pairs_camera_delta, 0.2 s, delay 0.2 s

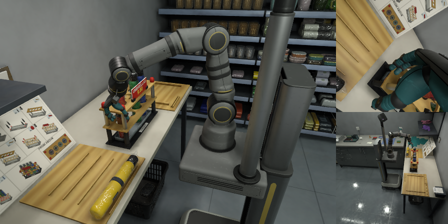R -185 22 861, 35 76 54, -88 6 47, 59, tips 13 4 105, 18 76 105, 4 76 105. Base. Camera 1524, -2 -86 -51

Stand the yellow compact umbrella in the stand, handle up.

position x=+18 y=+110 z=+24 rotation rx=-12.1 ry=+0.5 rz=-1.0 grip=+1 thumb thumb_x=+0 thumb_y=+0 thumb_z=+0 index index_x=+0 index_y=+0 index_z=-1 middle middle_x=+0 middle_y=-1 middle_z=+0 | base forward=+0 left=+0 turn_left=+0.0
